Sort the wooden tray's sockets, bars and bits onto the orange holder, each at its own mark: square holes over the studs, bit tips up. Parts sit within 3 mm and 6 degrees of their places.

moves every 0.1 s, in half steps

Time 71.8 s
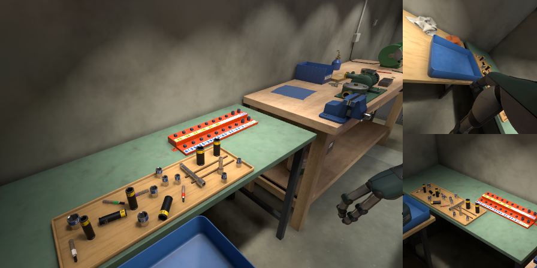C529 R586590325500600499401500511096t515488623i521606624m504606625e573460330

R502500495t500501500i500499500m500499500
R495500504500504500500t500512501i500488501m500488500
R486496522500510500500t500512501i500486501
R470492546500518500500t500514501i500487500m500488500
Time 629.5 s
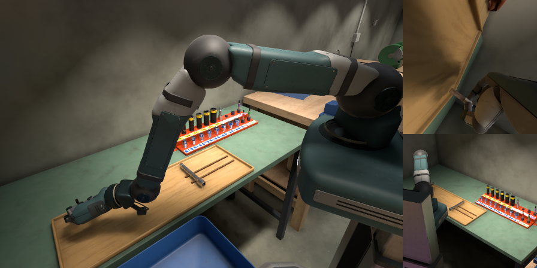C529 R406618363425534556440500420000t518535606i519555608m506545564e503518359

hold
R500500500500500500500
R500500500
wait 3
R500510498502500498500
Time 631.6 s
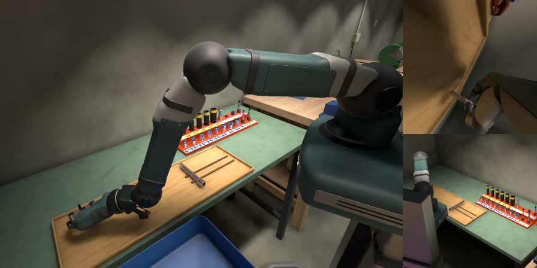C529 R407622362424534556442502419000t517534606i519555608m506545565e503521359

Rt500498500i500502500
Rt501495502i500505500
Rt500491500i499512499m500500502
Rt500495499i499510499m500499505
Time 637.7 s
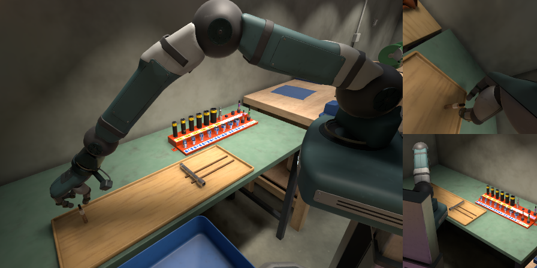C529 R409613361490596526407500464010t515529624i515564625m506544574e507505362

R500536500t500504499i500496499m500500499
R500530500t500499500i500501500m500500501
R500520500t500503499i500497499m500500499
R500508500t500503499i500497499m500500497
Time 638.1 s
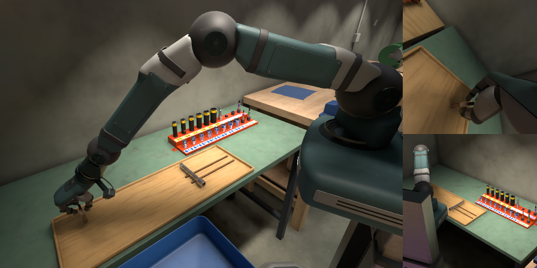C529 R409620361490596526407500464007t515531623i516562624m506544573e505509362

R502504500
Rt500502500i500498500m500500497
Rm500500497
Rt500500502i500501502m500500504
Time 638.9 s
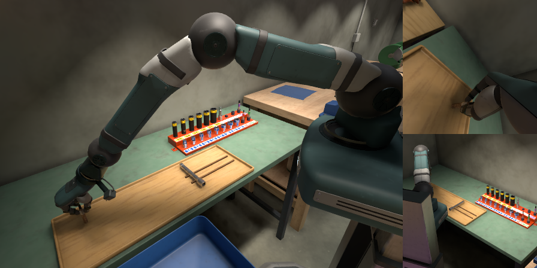C529 R409620360490596526407500464001t515535625i516558626m506544574e505509361

Rt500501499i500498499
Rt501505498i501495497m500500499
R500500500t501506498i501494497m500500497
hold
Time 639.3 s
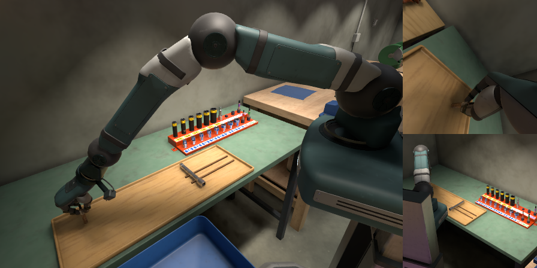C529 R409620360490596526407500464000t515536624i516557625m506544572e505509361

Rm500500497
Rm500500497
Rm500500497
hold
Rm500500497
R500502500
R500504500498502500500
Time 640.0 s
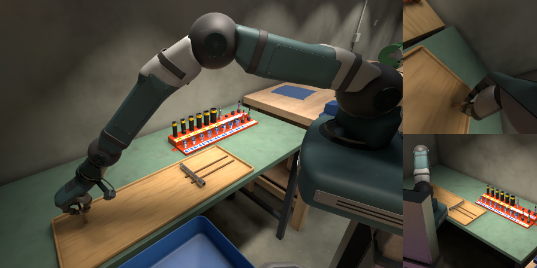C529 R409620360490596526407500464000t516536624i516557625m506544567e505510361

R498504502491510498500
R499502504487520495500
R499502504482524494500
R499502504483524496500
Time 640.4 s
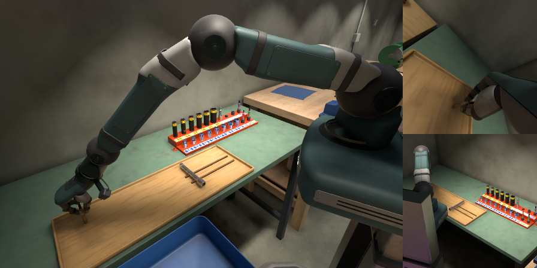C529 R409621361495598518403500475000t515536624i516557625m507544566e505510362

R499502504481526496500
R499504504481526498500
R499504504481526498500
R501504504481526498500
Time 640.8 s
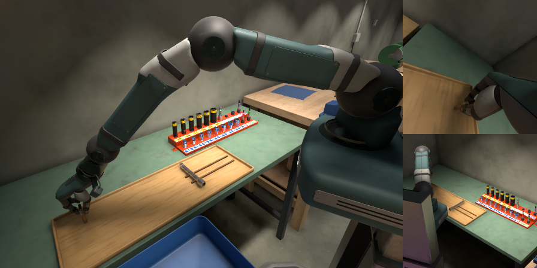C529 R409621361499600505400500494000t516536624i516557625m507544566e505511363

R501502504482526500500
R501502504482526500500
R501504504482526502500
R501504504482524502500
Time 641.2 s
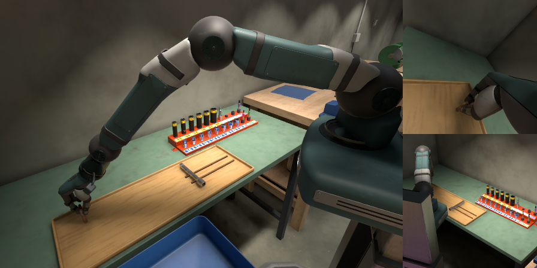C529 R409621361499600492401500513000t516536624i516557625m507544566e505511364

R501504504482524504500
R501504504482524504500
R501502504488516503500
hold
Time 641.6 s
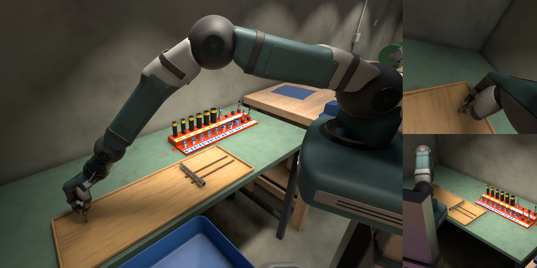C529 R409621361495598481404500528000t515536624i516557625m507544566e505510365

hold
hold
R502484502t501507498m500500499
R505464505
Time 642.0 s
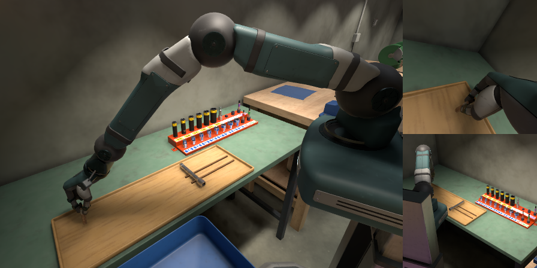C529 R409619362494598481404500529000t515536624i516557625m507544566e505509365

R515452519500502500500
R529456537502504500500m500501499
R538464551502506500500
R544472558502508500500
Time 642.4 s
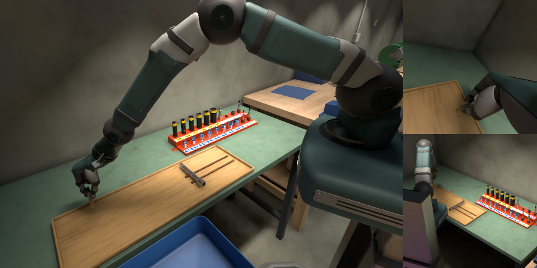C529 R415611370493598482405500532000t515536624i516557625m507545565e509499368

R546478561502510500500
R549482565502510498500
R549486565502510498500
R549488565502510498500
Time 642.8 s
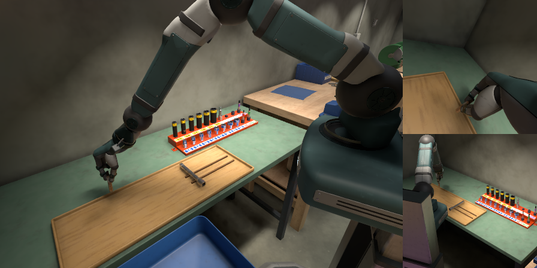C529 R426607383493598483408500539000t515536624i516557625m507545565e515491374

R553490570502510500500
R558488577502512500500
R562488585502514498500
R565488588502514498500
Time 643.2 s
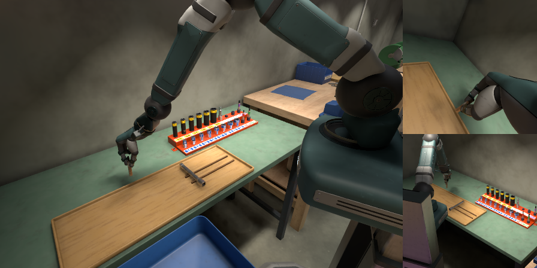C529 R438605399492599486412500548000t515536624i516557625m507545565e520485380

R565488588503516497500
R565486588502516498500
R567486588502516498500
R567488590503516497500
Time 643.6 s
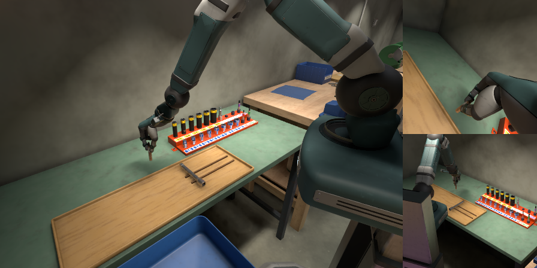C529 R452602417491599488418500558000t515536624i516557625m507545565e527479388

R567488590504518499500
R567488590502518500500
R567486590502518498500
R567486590502518498500
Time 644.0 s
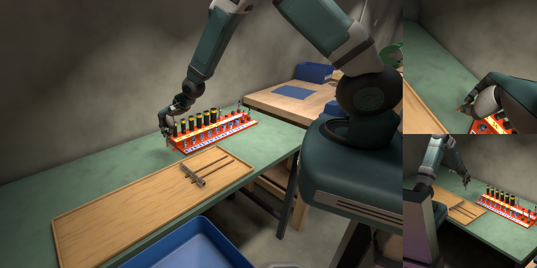C529 R465599435491599491427499568000t515536624i516557625m507545565e535476395

R567488590502518498500
R567488590502518498500
R569488589502518498500
R569486589502518498500
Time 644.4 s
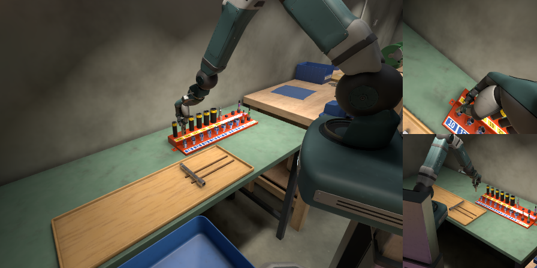C529 R479597453491599493437500577000t515536624i516557625m507545565e542474401

R569486589502518498500
R567486590502518498500
R567488590502518498500
R569488589502516498500
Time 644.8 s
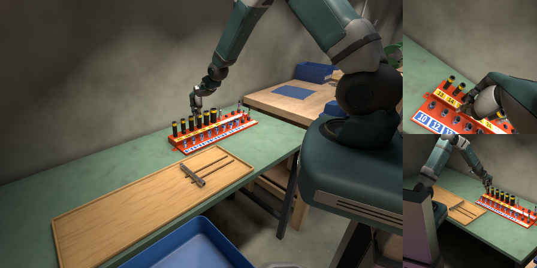C529 R492594472492600495448500585000t515536624i516557625m507545565e549474408

R569488587503516497500
R569486587502516498500
R571486589502516498500
R571486589502516498500t502507498
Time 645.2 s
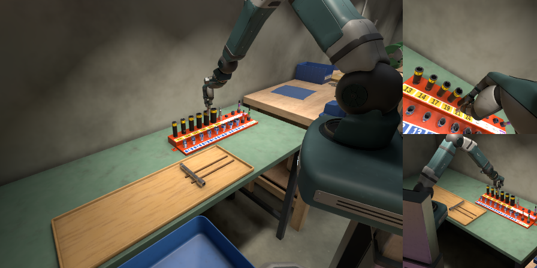C529 R506591490493600497458500591000t515536624i516557625m507545565e555475414

R569488587502516498500
R569488587502514498500
R569486587502514498500
R569488587502514498500
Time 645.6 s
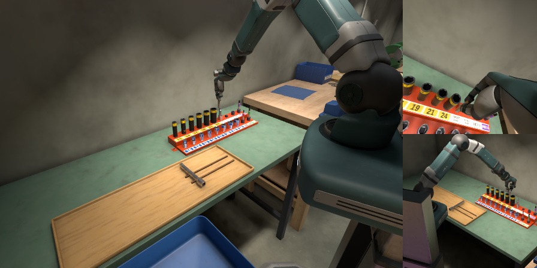C529 R520589508495600498468500595000t516536624i516557625m507545565e561478421

R569492587502512498500
R569500587502512498500
R566510586502512498500
R563524580502510498500
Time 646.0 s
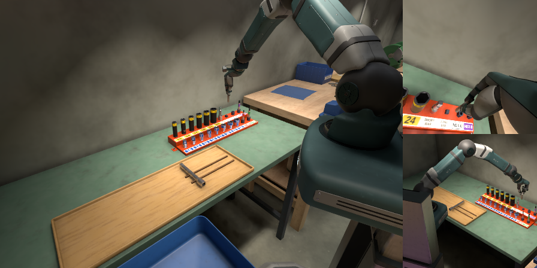C529 R534590526496600498477501597000t517536624i516557625m507545565e566486429

R554546568502508498500
R542564552502506500500
R527566531502504500500
R513558513
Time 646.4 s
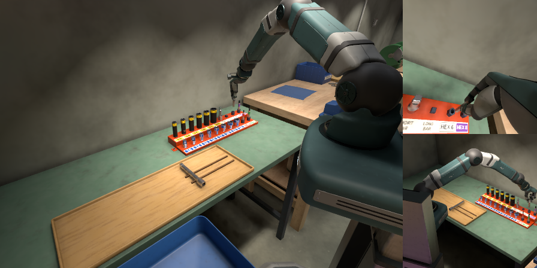C529 R541602536497600499481501598000t517536624i516557625m507545565e569498437

R505542503
R502528500
hold
R500502500
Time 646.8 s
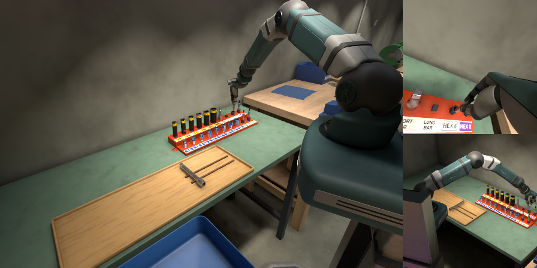C529 R542607536497600499481500598000t517536624i516557625m507545565e569503439

hold
R500500500
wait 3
R498498498505504503500t500508498m500500499
R497496497508506507500i501493498
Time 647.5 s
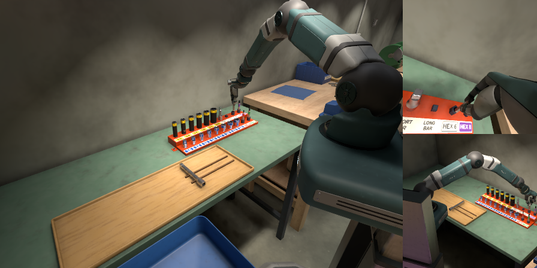C529 R541607536496600500481499598000t517536624i516557625m507545565e569502439

R498500498
R498506500502502502500m500500499
R500510500
R500508500
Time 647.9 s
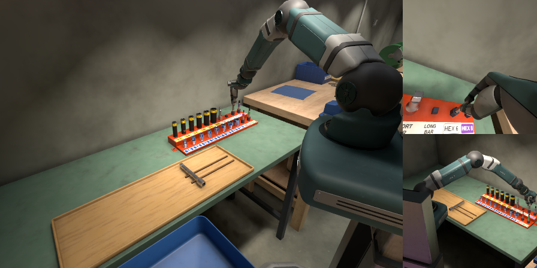C529 R541608536494600503483496599000t516537624i516557625m507545563e569502439

R500506500496500499500
R500506500492502500500
R500504500494502499500
hold
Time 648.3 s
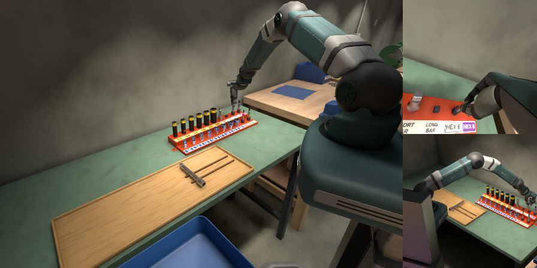C529 R541609536494600499484500599000t516537624i516557625m507545563e568504440

hold
hold
hold
R500506500t500509497i501492498m500500499
R500512500
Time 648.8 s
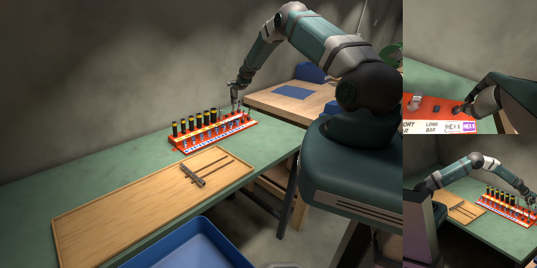C529 R541610536494600499484500599000t516537624i516557626m507545563e568504440

R500516500i501491497
R500516500
R500512500
R500510500
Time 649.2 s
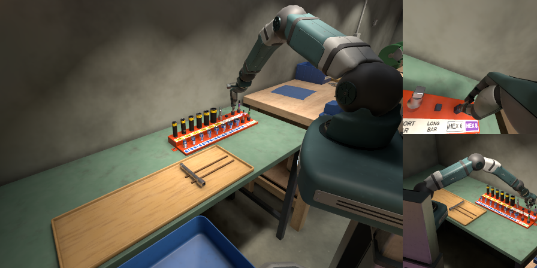C529 R541613536494600499484500599000t516537624i516557626m507545562e568506441

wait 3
Rt500507498i501494498
Rt500502499i500498499
Rt500499500i500501500
Rt500497500i500503500
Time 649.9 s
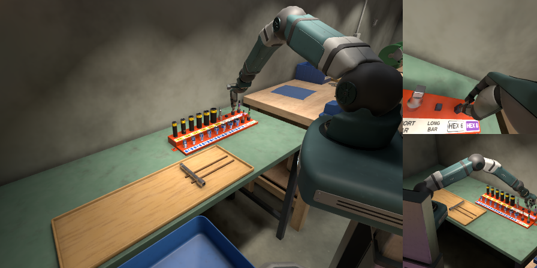C529 R541614536494600499484500599001t516535624i516558626m507545562e568507441

Rt500495500i499505500
Rt500487500i499513500m500499505
Rt500489500m500499504
Rt500493500i500507500m500499508
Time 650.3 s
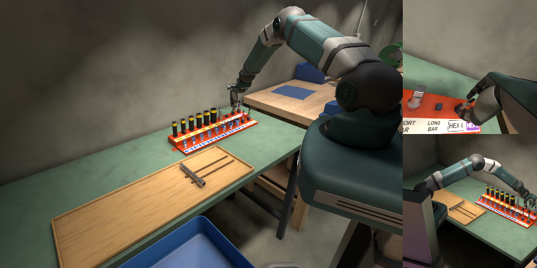C529 R541614536494600499484500599018t515524624i515570626m507544566e568507441

Rm500500505
Rm500500506
Rm500499503
Rm499500502
R500498500m499500502
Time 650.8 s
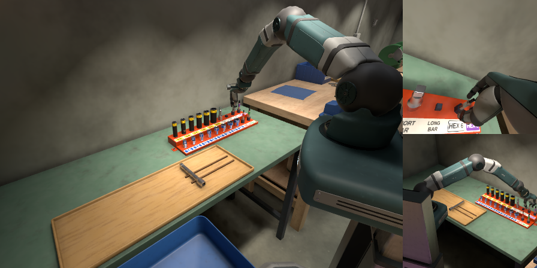C529 R541614536494600499484500599019t515523624i515571626m506543573e568507441

R500480500
R500460498m500500501
R497442495500498500500
R491434488i500499500
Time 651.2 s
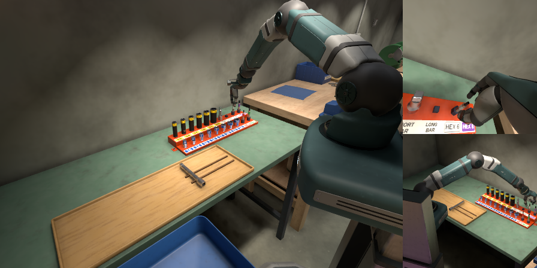C529 R541606535495600499484500599019t515523624i515571626m506543574e568502439

R481448469500496500500
R471470451500492500500
R464488440500490498500
R461496437500490498500
